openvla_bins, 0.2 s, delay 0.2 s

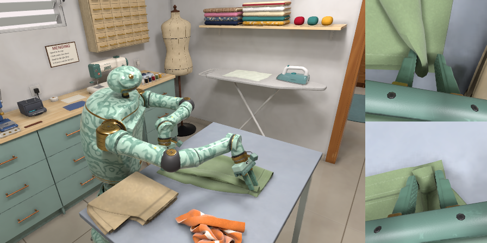R 309 280 1099, 43 90 4, -64 34 -69, 28. L -87 230 1266, 1 98 18, -64 15 -75, 28. Base. Camera 1598, -5 -90 -43

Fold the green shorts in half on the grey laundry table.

123 130 121 126 127 132 65 123 131 122 123 128 132 64 128 128 128
